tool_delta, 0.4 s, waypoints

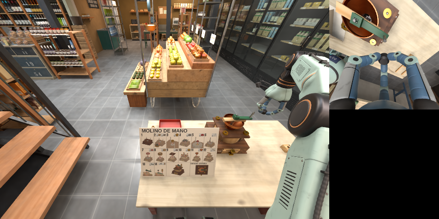R 538 396 440, -1 100 -2, 100 1 1, 18, tips 0 -17 145, 14 9 145, -16 9 145. Base. Head 0 41. Camera 717, 0 66 75, 100 0 0

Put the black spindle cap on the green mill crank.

R525413507502498500504t500529481i467480472m534477468 B500500500
